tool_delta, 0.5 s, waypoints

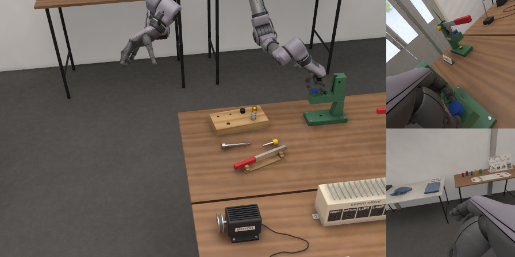R -229 833 1449, -6 71 -70, -98 9 17, 96, tips 15 -12 123, 26 105 124, 5 106 125, -16 106 122, -40 102 103. L 501 1155 1719, -1 100 -1, -99 -1 15, 11, tips 15 -28 124, 22 -66 126, 5 -44 74, -11 -40 66, -27 -38 60. Base. Camera 1330, -2 62 78, 100 4 0

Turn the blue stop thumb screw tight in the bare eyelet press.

R500500500500500500500t500500500i500500500r500500500 L500498500500498558489t502482495i499520493m500500497r500500497l500500497 B500500500
